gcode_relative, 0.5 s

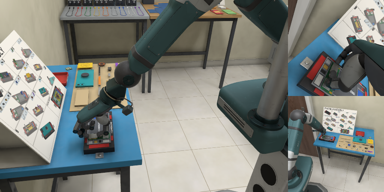R 128 616 26, 1 -1 -100, 12 99 0, 12, tips 17 27 107, 17 64 109, 6 44 69. Base. Camera -474 627 542, 82 -24 -53, -26 -96 3

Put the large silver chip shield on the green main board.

G91 G1 X0.4 Y-0.3 Z-3.9 A0.0 B0.0 C0.0 S10.3
